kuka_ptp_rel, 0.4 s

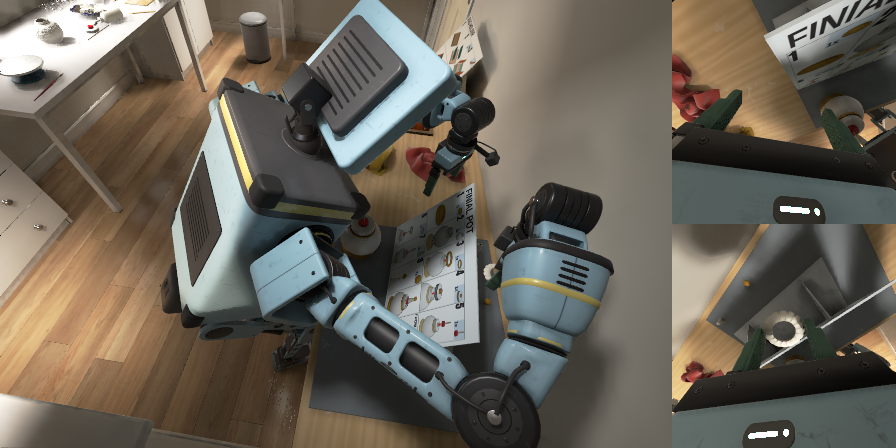R joints 153 67 -93 110 -70 109 -72, 432 -362 292, 1 0 -100, -88 -47 0, 55. L joints 139 0 -89 72 105 -97 2, 511 -59 237, -1 1 -100, -95 -32 0, 110. Torso joints 328. Base. Camera -15 -498 853, 26 53 -81, 93 -37 5

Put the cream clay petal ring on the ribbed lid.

R: PTP_REL {A1 1.37, A2 -2.57, A3 2.00, A4 0.99, A5 3.05, A6 1.10, A7 3.25}
R: GRIP(49.8)
